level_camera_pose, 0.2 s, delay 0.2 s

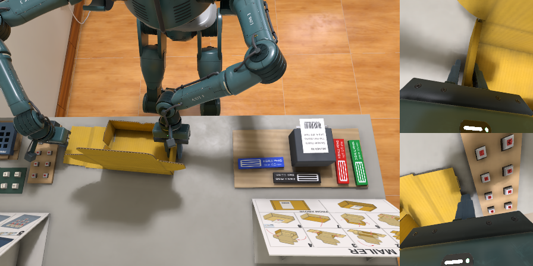R -519 967 293, -1 100 1, -99 -1 10, 0. L -128 961 250, 0 87 -48, -99 5 11, 26. Base. Camera 985, -4 95 32, 100 4 0
R370742323499600501401499510000 L468740312500587452401505511026 B500500500

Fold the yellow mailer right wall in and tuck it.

R376732323501600500400501509000 L468743312500586450401506510026
